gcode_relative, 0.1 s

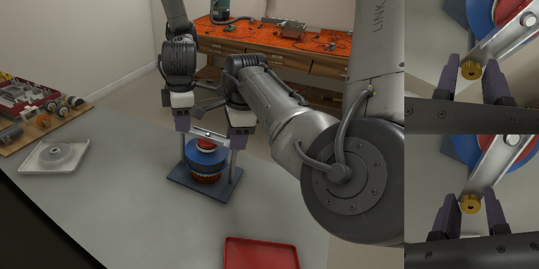R 120 -53 170, 0 0 -100, 64 77 0, 33. L 86 98 169, 0 0 -100, -71 -70 0, 33. Base. Camera 494 321 531, -62 -50 -61, -64 77 2

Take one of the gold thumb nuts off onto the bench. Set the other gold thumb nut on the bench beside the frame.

T1 G91 G1 X0.0 Y0.0 Z0.0 A0.0 B0.0 C0.0 S0.0
T2 G91 G1 X0.0 Y0.0 Z0.0 A0.0 B0.0 C0.0 S0.0
